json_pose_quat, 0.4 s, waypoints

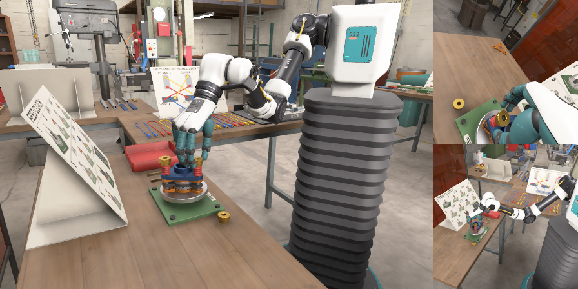R 609 -325 127, 0 0 -100, 98 -17 0, 39, tips 15 19 124, 24 74 125, 6 74 125, -10 40 66, -21 39 59. Base. Camera 1155 -40 373, -87 -37 -33, -40 92 1
{"arm": {"position": [0.609, -0.325, 0.127], "rotation": [0.000, -0.766, -0.642, -0.001], "gripper": 0.039, "thumb": [0.015, 0.019, 0.124], "index": [0.024, 0.074, 0.125], "middle": [0.006, 0.074, 0.125], "ring": [-0.010, 0.040, 0.066], "little": [-0.021, 0.039, 0.059]}, "base": [0.000, 0.000, 0.000]}

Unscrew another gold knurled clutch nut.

{"arm": {"position": [0.630, -0.314, 0.127], "rotation": [-0.001, -0.767, -0.642, 0.002], "thumb": [0.014, 0.019, 0.124], "little": [-0.022, 0.039, 0.059]}, "base": [0.000, 0.000, -0.001]}
